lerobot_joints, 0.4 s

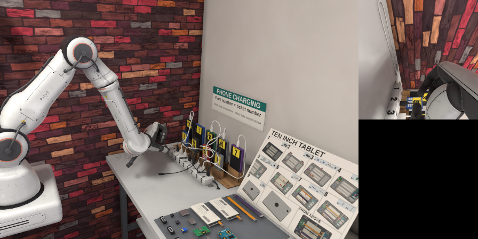R joints -6 36 122 -23 -69 -20, 706 204 93, 85 11 -52, 7 95 30, 6, tips 25 47 155, 25 87 157, 9 62 105, -14 58 94, -30 55 85. Torso joints 568. Base. Camera 134 -944 662, 46 83 -32, 88 -48 3
{"j1.pos": -5.8, "j2.pos": 35.9, "j3.pos": 121.7, "j4.pos": -23.5, "j5.pos": -69.5, "j6.pos": -20.5, "grip.pos": 4, "thumb_x.pos": 24.6, "thumb_y.pos": 47.2, "thumb_z.pos": 154.5, "index_x.pos": 25.1, "index_y.pos": 86.8, "index_z.pos": 156.6, "middle_x.pos": 8.9, "middle_y.pos": 61.7, "middle_z.pos": 104.9, "ring_x.pos": -14.2, "ring_y.pos": 57.5, "ring_z.pos": 93.6, "little_x.pos": -30.2, "little_y.pos": 55.3, "little_z.pos": 84.7, "t1.pos": 568.4, "forward.pos": 0.0, "left.pos": 0.0, "turn_left.pos": 0.0}

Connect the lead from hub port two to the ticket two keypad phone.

{"j1.pos": 5.3, "j2.pos": 37.1, "j3.pos": 112.6, "j4.pos": -51.1, "j5.pos": -71.4, "j6.pos": 22.9, "grip.pos": 0, "thumb_x.pos": 24.6, "thumb_y.pos": 52.2, "thumb_z.pos": 152.5, "index_x.pos": 26.1, "index_y.pos": 80.8, "index_z.pos": 154.6, "middle_x.pos": 8.9, "middle_y.pos": 61.7, "middle_z.pos": 103.9, "ring_x.pos": -14.2, "ring_y.pos": 57.5, "ring_z.pos": 92.6, "little_x.pos": -30.2, "little_y.pos": 55.3, "little_z.pos": 83.7, "t1.pos": 568.4, "forward.pos": 0.0, "left.pos": 0.0, "turn_left.pos": 0.0}
